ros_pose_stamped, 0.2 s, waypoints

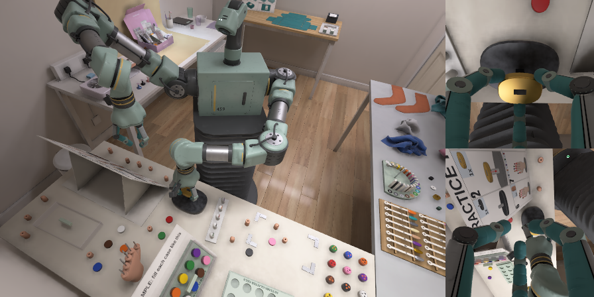R 324 -341 321, -1 0 -100, -31 95 0, 28, tips 0 -22 147, 19 11 146, -18 11 146. L 378 -191 84, -1 -1 -100, 3 -100 1, 48, tips 0 30 146, 26 -15 146, -30 -18 146. Base. Camera 851 -142 844, -67 11 -73, 10 99 6
right_pose: {position: {x: 0.3242, y: -0.3414, z: 0.3213}, orientation: {x: 0.160, y: -0.987, z: -0.001, w: 0.003}}
right_gripper: {position: 0.0276}
right_thumb: {thumb_x: 0.0000, thumb_y: -0.0218, thumb_z: 0.1466}
right_index: {index_x: 0.0191, index_y: 0.0110, index_z: 0.1464}
right_middle: {middle_x: -0.0185, middle_y: 0.0112, middle_z: 0.1462}
left_pose: {position: {x: 0.3784, y: -0.1915, z: 0.0844}, orientation: {x: 1.000, y: 0.013, z: -0.004, w: 0.004}}
left_gripper: {position: 0.0476}
left_thumb: {thumb_x: 0.0000, thumb_y: 0.0302, thumb_z: 0.1461}
left_index: {index_x: 0.0262, index_y: -0.0155, index_z: 0.1462}
left_middle: {middle_x: -0.0299, middle_y: -0.0176, middle_z: 0.1463}
base: {forward: 0.0000, left: 0.0000, turn_left: 0.000}

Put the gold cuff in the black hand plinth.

right_pose: {position: {x: 0.3241, y: -0.3408, z: 0.3215}, orientation: {x: 0.159, y: -0.987, z: 0.001, w: 0.003}}
right_gripper: {position: 0.0280}
right_thumb: {thumb_x: 0.0000, thumb_y: -0.0218, thumb_z: 0.1464}
right_index: {index_x: 0.0194, index_y: 0.0114, index_z: 0.1463}
right_middle: {middle_x: -0.0187, middle_y: 0.0114, middle_z: 0.1463}
left_pose: {position: {x: 0.3774, y: -0.1915, z: 0.0770}, orientation: {x: 1.000, y: 0.014, z: -0.004, w: 0.004}}
left_gripper: {position: 0.0332}
left_thumb: {thumb_x: -0.0010, thumb_y: 0.0205, thumb_z: 0.1431}
left_index: {index_x: 0.0149, index_y: -0.0113, index_z: 0.1427}
left_middle: {middle_x: -0.0159, middle_y: -0.0078, middle_z: 0.1412}
base: {forward: 0.0000, left: 0.0001, turn_left: 0.000}
